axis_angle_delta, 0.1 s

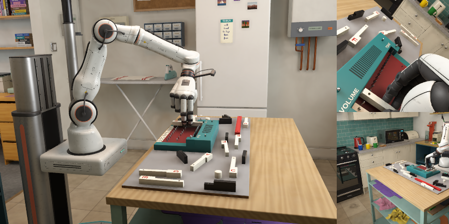R 504 125 73, -4 -3 -100, 1 -100 3, 8, tips 21 52 176, 34 81 178, 9 81 178, -14 61 80, -31 60 73. Base. Camera 766 -1240 434, -24 94 -22, 97 24 -3

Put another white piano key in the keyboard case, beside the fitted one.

position: 0.0 0.0 -0.3; rotation: 0.30 -0.94 -0.14 0.2; gripper: 0.0; thumb: 0.0 0.0 0.0; index: 0.0 0.0 0.0; middle: 0.0 0.0 -0.1; ring: 0.0 0.0 0.0; little: 0.1 0.0 0.0
base: 0.0 0.0 0.0
